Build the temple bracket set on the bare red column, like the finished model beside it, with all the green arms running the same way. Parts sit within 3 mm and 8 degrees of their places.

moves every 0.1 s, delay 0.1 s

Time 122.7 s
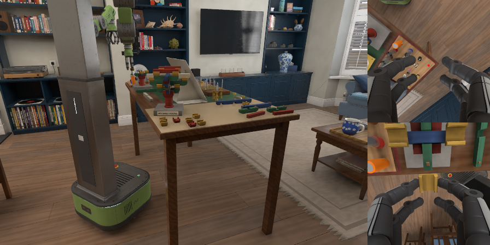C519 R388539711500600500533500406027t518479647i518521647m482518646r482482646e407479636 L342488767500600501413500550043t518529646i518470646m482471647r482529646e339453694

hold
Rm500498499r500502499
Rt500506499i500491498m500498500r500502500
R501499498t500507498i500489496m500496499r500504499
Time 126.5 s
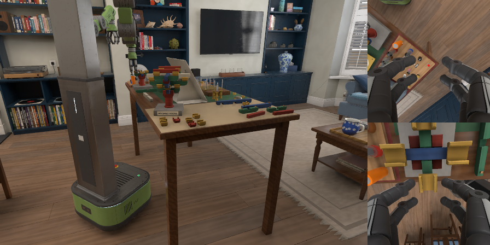C519 R395542713500600500533500406043t518470647i518529647m482529646r482472646e410480636 L342488767500600501413500550043t518529646i518470646m482471647r482529646e339453694

R523478476t500504500i500497500m500498501r500502501
R533482467500499500500t500506500i500494500m500496501r500504501
R539489461499498500500r500505500
R541500462499498499500t500505500i500495500m500495500r500505500
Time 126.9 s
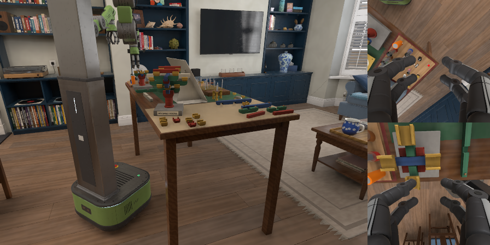C519 R405533702500600501534501406036t518474647i518526647m482527647r482474647e417483623 L342488767501600501413500550043t518529646i518470646m482471647r482529646e339453694

R540512466499498499500t500504499i500495499m500495499r500505499
R537527473499498500500t500508498i500490497m500490497r500510497
R535538480499497500500t500501500i500499500m500498500r500501500
R532546487499497499500
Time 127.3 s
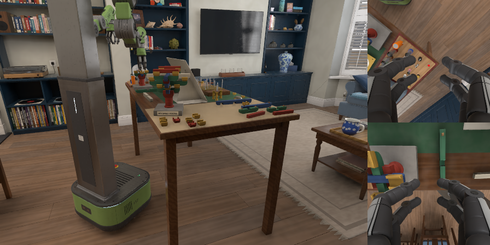C519 R421541688499600501537501407021t518481646i518518645m482520645r482481645e422490610 L342488766500600501413500550043t518529646i518470646m482471647r482529646e339454694

R528550492500497499500t500496501
R523546495t500498500
R518539497500498500500
R513529498i500501500
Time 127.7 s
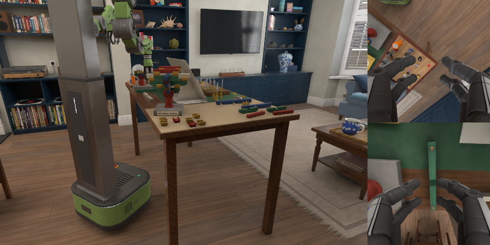C519 R432561685500600499540500408027t518478647i518521647m482521647r482478647e425496609 L342488767500600501413500550043t518529646i518470646m482471647r482529646e339454694

R509520498
R505509499
hold
hold
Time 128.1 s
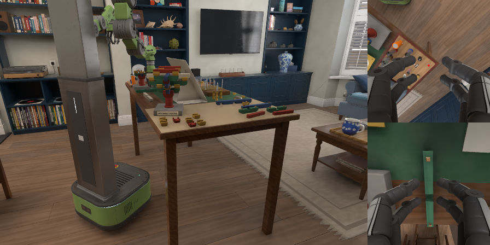C519 R436569685500600499541499409028t518478646i518522647m482521647r482478647e426498609 L342488766500600501413500550043t518529646i518470646m482471647r482529646e339454694

hold
R492504495501499500500
R485509491
R484513489
